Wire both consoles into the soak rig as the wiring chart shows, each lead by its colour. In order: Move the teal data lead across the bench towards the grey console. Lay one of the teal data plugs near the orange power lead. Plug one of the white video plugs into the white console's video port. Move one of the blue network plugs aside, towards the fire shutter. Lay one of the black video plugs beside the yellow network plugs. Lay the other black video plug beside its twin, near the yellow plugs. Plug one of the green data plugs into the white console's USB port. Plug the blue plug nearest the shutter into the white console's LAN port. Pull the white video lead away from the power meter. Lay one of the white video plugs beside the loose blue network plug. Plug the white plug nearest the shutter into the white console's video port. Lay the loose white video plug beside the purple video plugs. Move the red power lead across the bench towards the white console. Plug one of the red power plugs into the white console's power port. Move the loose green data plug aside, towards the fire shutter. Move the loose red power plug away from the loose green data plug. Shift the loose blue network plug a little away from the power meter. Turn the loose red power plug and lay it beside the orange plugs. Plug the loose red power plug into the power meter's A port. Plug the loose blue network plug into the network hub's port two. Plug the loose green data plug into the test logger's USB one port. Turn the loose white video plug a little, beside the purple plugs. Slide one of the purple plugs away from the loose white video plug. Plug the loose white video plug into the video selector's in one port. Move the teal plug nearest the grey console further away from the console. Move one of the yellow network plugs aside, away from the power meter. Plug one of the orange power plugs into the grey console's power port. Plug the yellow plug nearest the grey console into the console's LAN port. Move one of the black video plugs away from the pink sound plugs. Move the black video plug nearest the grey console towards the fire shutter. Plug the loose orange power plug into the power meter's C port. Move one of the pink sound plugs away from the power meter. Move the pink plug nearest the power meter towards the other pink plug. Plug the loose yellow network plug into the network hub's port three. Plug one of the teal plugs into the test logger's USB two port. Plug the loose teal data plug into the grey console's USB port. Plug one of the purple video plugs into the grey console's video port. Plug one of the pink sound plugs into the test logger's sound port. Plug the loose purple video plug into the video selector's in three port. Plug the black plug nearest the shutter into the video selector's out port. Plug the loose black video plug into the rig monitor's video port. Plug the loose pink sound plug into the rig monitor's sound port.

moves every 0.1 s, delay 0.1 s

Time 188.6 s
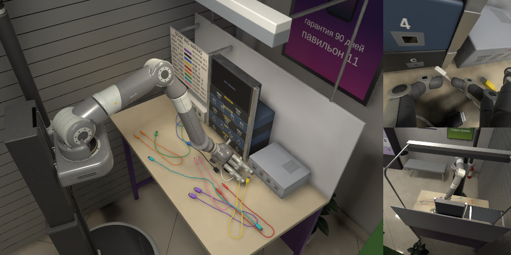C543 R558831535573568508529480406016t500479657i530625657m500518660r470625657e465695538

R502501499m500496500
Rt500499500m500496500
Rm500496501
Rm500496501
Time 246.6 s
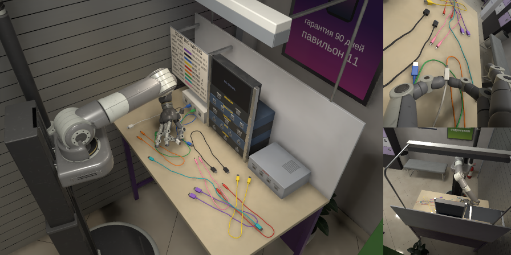C543 R478818563525567430435458436005t500483658i530594676m500511660r470608670e468707536

R510492496493488508500
R511492495492488508500
R511493496491488508500
R510493496490489507500
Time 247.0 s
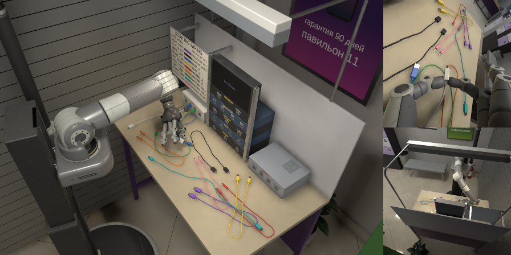C543 R483815561531564429455444430005t500483658i530594676m500511660r470608670e470707534

R508494497488490506500
R507495498487490505500
R505496498487490503500
R503497499487490502500e490510512
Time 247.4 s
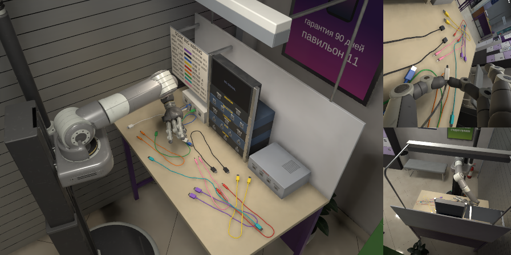C543 R487812559536554424473428436005t500483658i530594676m500511660r470608670e468709537

R502497500486490502500
R500499500486490502500
R498500501486490501500
R498500502487489500500e480506519
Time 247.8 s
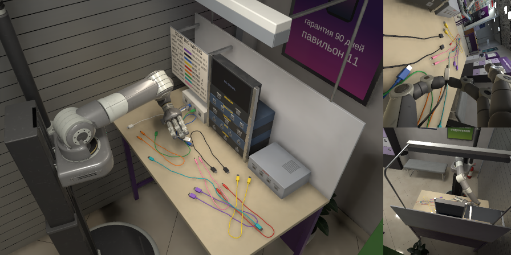C543 R488810559546540421485415449005t500483658i530594676m500511660r470608670e462714543

R497500504487489500500
R497500505487490500500e475506521
R496500505486490500500e473506521
R496498507487489500500e474505519
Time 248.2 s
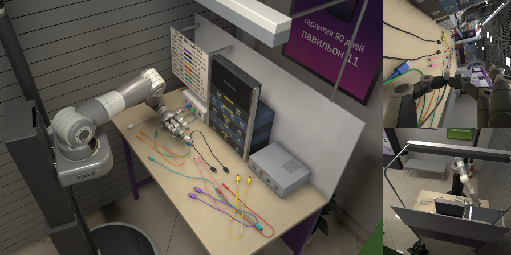C543 R488810560559524423493406466005t500483658i530594676m500511660r470608670e453717551

R495499508487489500500e475507516
R495500509487489500500e474507515
R494501510488489500500e475508514
R493500512488488500500e476506512
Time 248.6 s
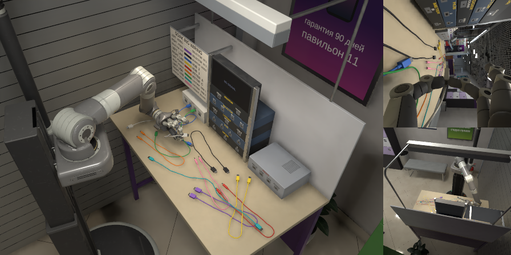C543 R486809564571509430497401485005t500483658i530594676m500511660r470608670e441720559

R493499513490489501500e481503509
R493499513494492501500
R493500513499496502500
R491503512505499504500t500507497m500489494r500499500
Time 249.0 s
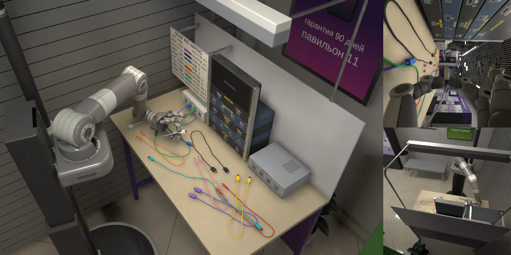C543 R483809570581500441499400499005t500483658i530594676m500511660r470608670e433722563

R490505511510503504500t500504498i500499501m500492496
R489507510514506504500t500503498m500494497r500498501
R489509509515508505500t500504498m500493496r500494503
R490509507514508505500t500505498i500501500m500492496e511495495
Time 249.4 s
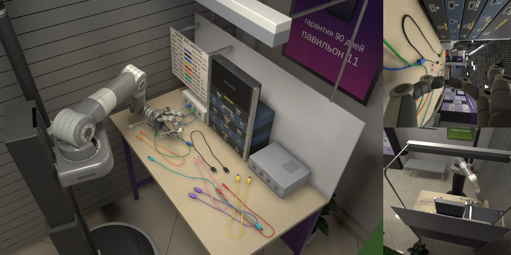C543 R479811575579512439504401486005t500483658i530594677m500511660r470607671e433720564

R491509505514508505500t500506497m500490495r500495503e513494494
R493509503515508505500t500507497m500489494r500495502e516490492
R494509502515508506500t500508496m500488493e520490490
R495508502514508506500m500487492r500497501e521490488
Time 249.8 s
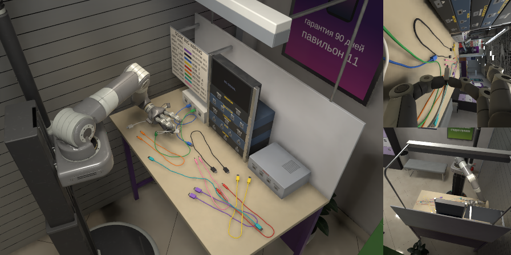C543 R474816578569532435508407463005t500483658i530595677m500511660r470600674e438717561

R496508501514508506500r500497501e522488488
R496509501514507506500e520487487
R496509501515507506500e522488485
R497508500515507506500t500507496i500499500m500489493e524489483
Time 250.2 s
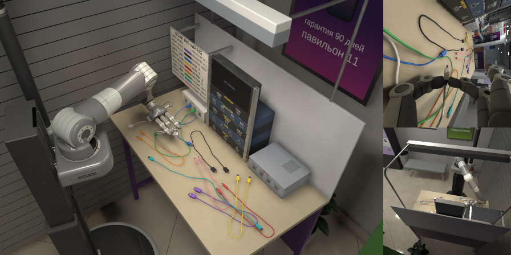C543 R472820578558551437510418443004t500483658i530595677m500511660r470596676e447713556

R499506499511505505500m500487493
Rm500489494
R499500500501501501500t500506497m500490495r500499501
Rt500503498m500494497r500498501
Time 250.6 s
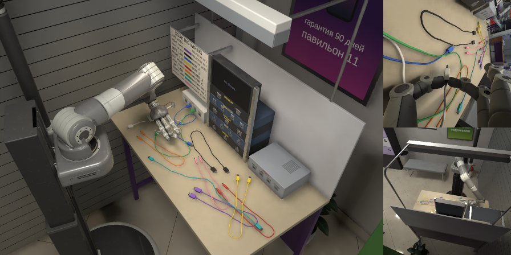C543 R471823578550564442511429430005t500483658i530594677m500511660r470595676e454709551

Rr500499501
hold
Rt500503499m500495498
Rt500501500m500499500
